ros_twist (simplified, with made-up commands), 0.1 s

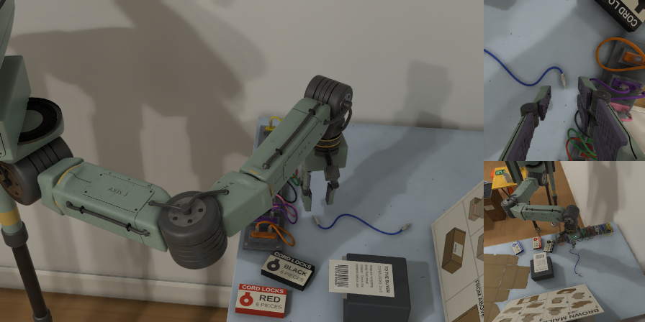R 764 22 77, 0 1 -100, -100 -4 0, 36. Base. Camera 507 -970 1015, 8 76 -64, 100 -10 0

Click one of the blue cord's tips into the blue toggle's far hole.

twist: {linear: {x: 0.001, y: -0.020, z: -0.014}, angular: {x: 0.00, y: 0.00, z: 0.00}}
gripper: {position: 0.036}
cmd_vel: {linear: {x: 0.000, y: 0.000}, angular: {z: 0.00}}
